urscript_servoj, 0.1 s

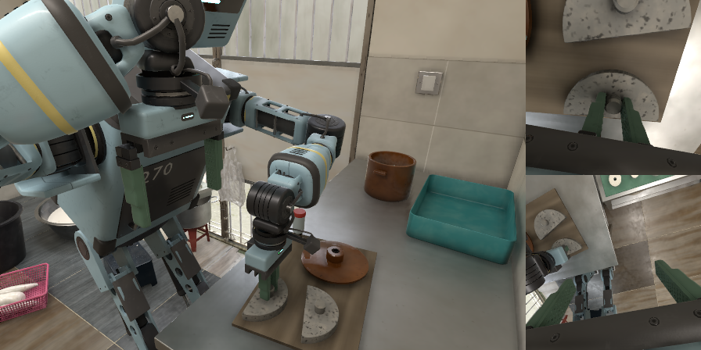R joints 131 49 -71 108 110 -115 65, 432 -250 346, 0 0 -100, 0 -100 0, 110. L joints 109 6 -98 94 82 -82 92, 433 -43 40, 0 0 -100, 7 -100 0, 22. Torso joints 410. Base. Camera 734 -499 540, -53 75 -40, 82 58 1
servoj([2.2929, 0.8591, -1.2339, 1.8814, 1.9260, -2.0120, 1.1319]) # right
rq_move(0) # right
servoj([1.8988, 0.1122, -1.7020, 1.6325, 1.4298, -1.4329, 1.6097]) # left
rq_move(205) # left
set_torso([0.410])
set_base([0.000, 0.000, 0.0000])

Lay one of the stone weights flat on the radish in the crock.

servoj([1.9065, 0.1118, -1.6959, 1.6359, 1.4370, -1.4424, 1.6122]) # left
rq_move(255) # left
set_base([0.000, 0.000, -0.0005])
